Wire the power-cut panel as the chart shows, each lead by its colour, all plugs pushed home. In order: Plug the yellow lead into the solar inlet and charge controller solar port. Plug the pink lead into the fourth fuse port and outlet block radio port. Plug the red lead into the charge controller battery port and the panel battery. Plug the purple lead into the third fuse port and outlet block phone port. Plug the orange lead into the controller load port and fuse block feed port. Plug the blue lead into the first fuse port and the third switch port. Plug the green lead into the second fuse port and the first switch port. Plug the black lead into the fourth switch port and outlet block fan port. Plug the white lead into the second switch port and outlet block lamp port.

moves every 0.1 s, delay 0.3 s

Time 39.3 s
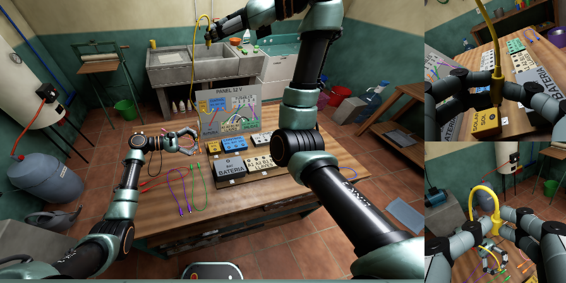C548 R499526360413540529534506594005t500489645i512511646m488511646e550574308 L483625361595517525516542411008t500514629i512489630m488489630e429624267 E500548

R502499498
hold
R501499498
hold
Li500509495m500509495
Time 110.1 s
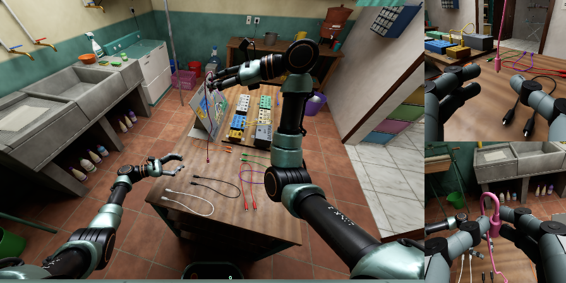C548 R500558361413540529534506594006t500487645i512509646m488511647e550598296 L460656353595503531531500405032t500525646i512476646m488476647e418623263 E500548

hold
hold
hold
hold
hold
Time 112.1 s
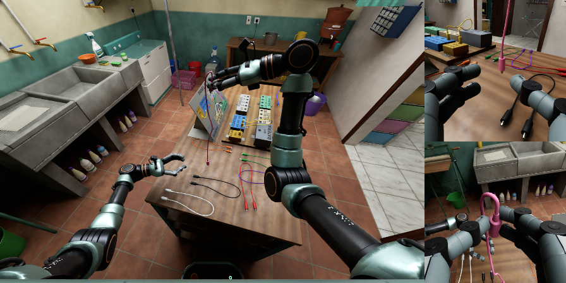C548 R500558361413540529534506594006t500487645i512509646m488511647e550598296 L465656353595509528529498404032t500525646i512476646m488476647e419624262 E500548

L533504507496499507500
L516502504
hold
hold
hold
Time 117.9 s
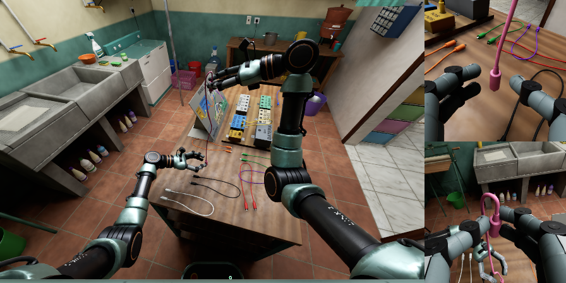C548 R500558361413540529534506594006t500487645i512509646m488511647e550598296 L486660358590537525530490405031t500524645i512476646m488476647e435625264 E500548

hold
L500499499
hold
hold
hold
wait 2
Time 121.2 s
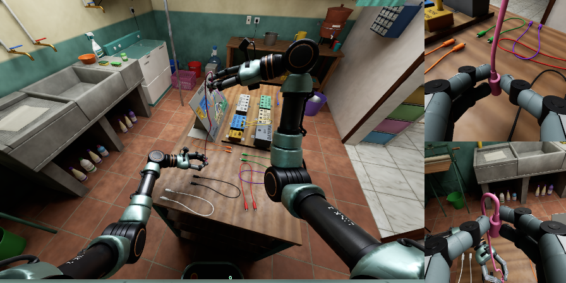C548 R500559361413540529534506594006t500487645i512509646m488511647e551599296 L489661359589538524530490405007t500513645i512490647m488489646e437624267 E500548

R519539530502507499500 L496447520504504501500t500482491i500515493
R517541528502509499500 L499446519505505501500
R514543527503511498500 L503445518506505501500
R512544527504513497500 L506445517507506502500
R509544525506516495500 L510446515508507503500
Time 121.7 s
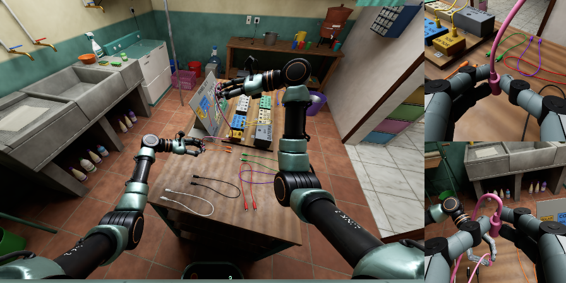C548 R508575374415540533538505592005t500487645i512509646m488511647e558603293 L486641368590538523527494404005t500512645i512490646m488489647e435620274 E500548

R507544523507517494500 L513448513509508503500
R505534517507515494500 L513459509508506502500
R503524510505512495500 L509471505506505502500
R501511504503507497500 L505485501
hold
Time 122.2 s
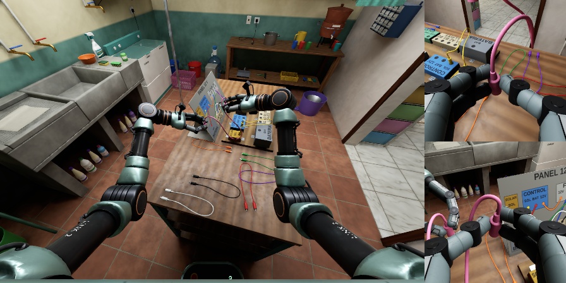C548 R515601390431542559562493578005t500487645i512509646m488511647e555613283 L491611378590539517514510401005t500512645i512490646m488489646e438606291 E500548

hold
hold
hold
B499497502
B496491505
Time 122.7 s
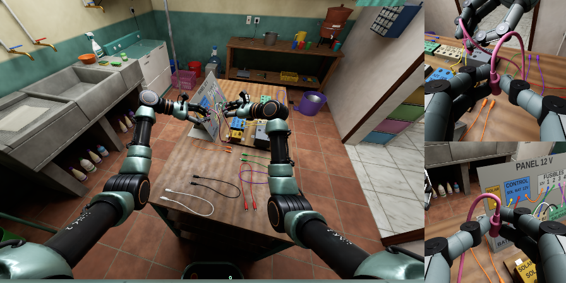C548 R516606392438542566568488572005t500487645i512509646m488511647e553614281 L493605379590540515511513401005t500512645i512490646m488489646e439604293 E500548

B492483510
B489476514
B487470517
B484464521
L501499499 B481457525
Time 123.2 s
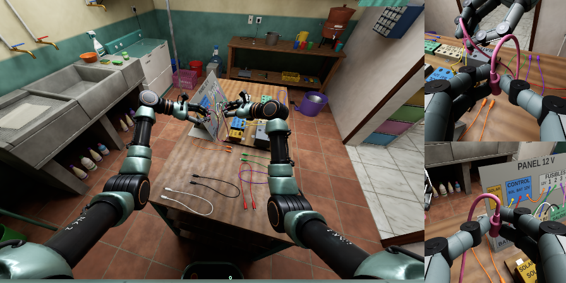C548 R516606392438543566568488572005t500487645i512509646m488511647e555614280 L493606378591540515511513401005t500512645i512490646m488489647e442604291 E500548

B480452527
B478447530
B476443533
B474439536
B473436537
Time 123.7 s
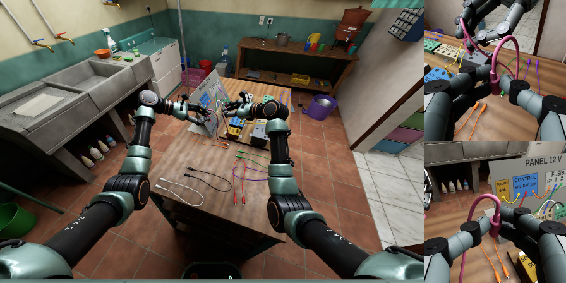C548 R516606392438542566568488572005t500487645i512509646m488511647e553614281 L493605379591540515511513401005t500512645i512490646m488489647e440604293 E500548

B472433538
B472433538
B473434538
B472432539
B473434538
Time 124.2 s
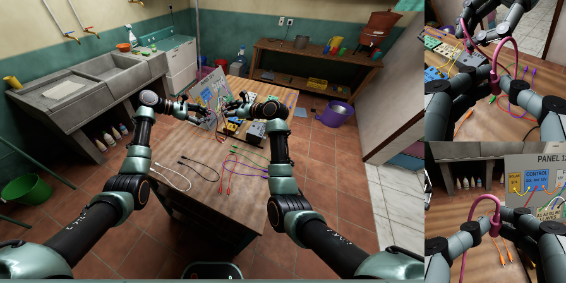C548 R516605392438542566568488572005t500487645i512509646m488511647e555614281 L493605379590540515511513401005t500512645i512490646m488489647e442604291 E500548

B473436537
B475441534
B476443533
B478446531
B480453527
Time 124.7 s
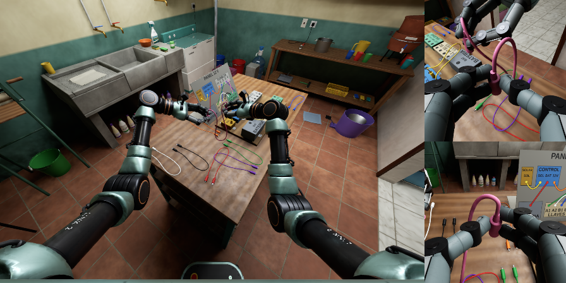C548 R516605393437542566568488572005t500487645i512509646m488511647e554614281 L492605379590540515511513401005t500512645i512490646m488489647e441604291 E500548

B482458524
B484464521
B487470518
B490478513
B493484509
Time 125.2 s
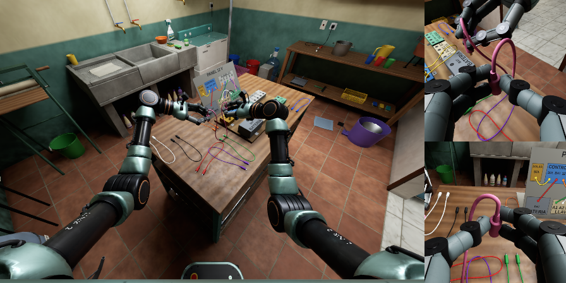C548 R516606393437542566568488572005t500487645i512509646m488511647e552614282 L492605379590540515511513401005t500512645i512490646m488489647e438604293 E500548

B496491505
hold
hold
hold
hold
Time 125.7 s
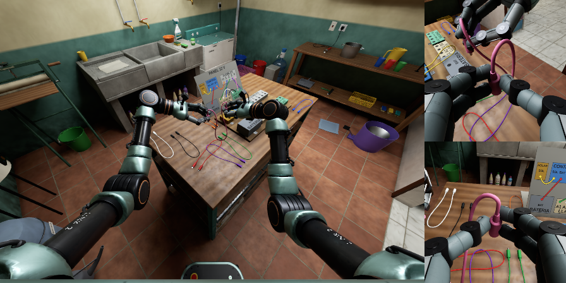C548 R516606393437542566568488572005t500487645i512509646m488511647e552614282 L493605379590540515511513401005t500512645i512490646m488489647e439604293 E500548

hold
hold
hold
hold
hold
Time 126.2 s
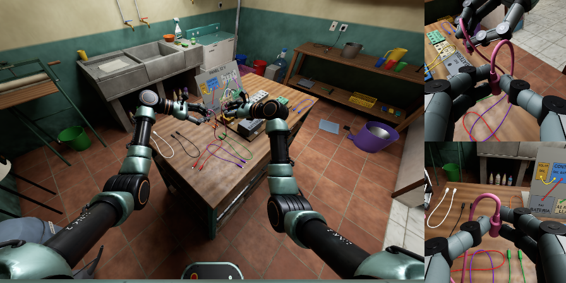C548 R516605392438542566568488572005t500487645i512509646m488511647e553614281 L493605379590540515511513401005t500512645i512490646m488489647e439604293 E500548

hold
hold
hold
hold
hold
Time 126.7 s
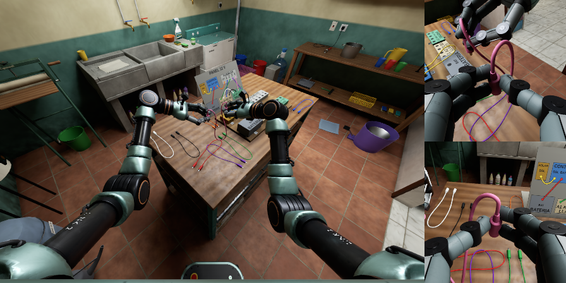C548 R516606392438542566568488572005t500487645i512509646m488511647e553614281 L493605379590540515511513401005t500512645i512490646m488489647e439604293 E500548

hold
hold
B500497504
B501491514
B502484526
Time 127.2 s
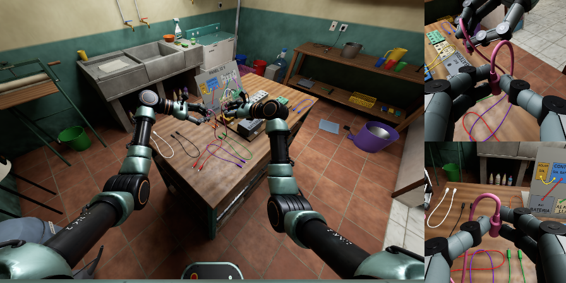C548 R516606392438542566568488572005t500487645i512509646m488511647e553614281 L493605379590540515511513401005t500512645i512490646m488489647e439604293 E500548

B504477537
B505470547
B506464556
B507460563
B508455571
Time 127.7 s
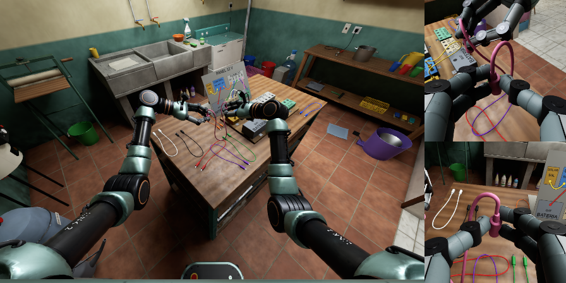C548 R516605393438542566568488572005t500487645i512509646m488511647e554614282 L493605379591540515511513401005t500512645i512490646m488489647e440604293 E500548

B508453576
B509451579
B510450581
B509451578
B509452576
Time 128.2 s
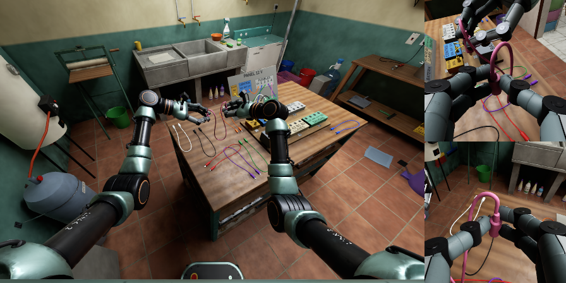C548 R516606393438542566568488572005t500487645i512509646m488511647e553614282 L493605379590540515511513401005t500512645i512490646m488489647e439604293 E500548

B508455572
B508458568
B506463559
B505468552
B504474541
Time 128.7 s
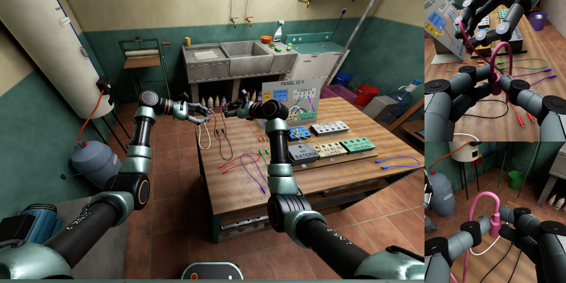C548 R516606393438542566568488572005t500487645i512509646m488511647e553614283 L493605379590540515511513401005t500512645i512490646m488489647e439604292 E500548

B503481530
B502489518
hold
hold
hold
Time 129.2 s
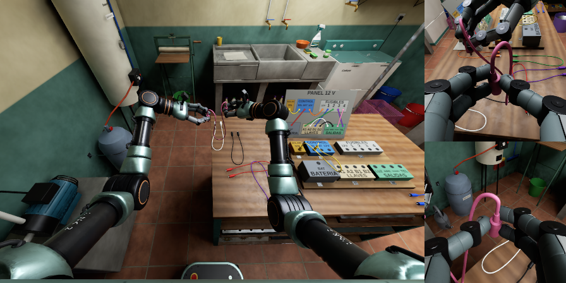C548 R516606392438542566568488572005t500487645i512509646m488511647e552614281 L492605379590540515511513401005t500512645i512490646m488489647e439604293 E500548

hold
hold
hold
hold
hold
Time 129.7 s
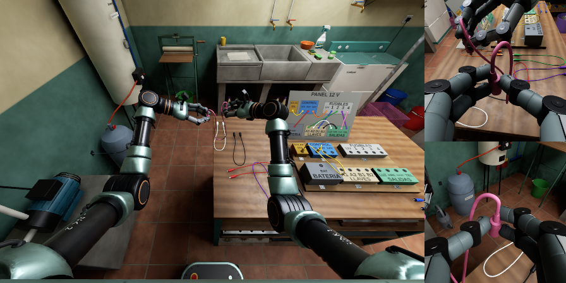C548 R516605392438542566568488572005t500487645i512509646m488511647e553614281 L493605379591540515511513401005t500512645i512490646m488489647e440604293 E500548

hold
hold
B500498500
B499494501
B498490502
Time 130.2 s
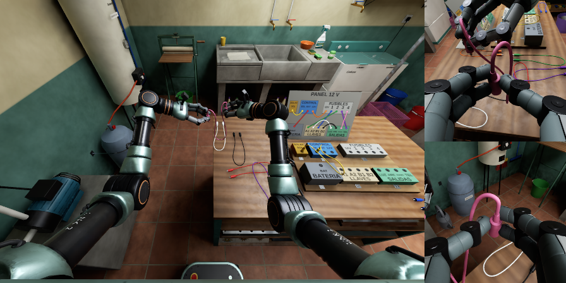C548 R516606392438542566568488572005t500487645i512509646m488511647e553614281 L493605379590540515511513401005t500512645i512490646m488489647e439604293 E500548

B497485502
B497481502
B496476503
B495472504
B494468505
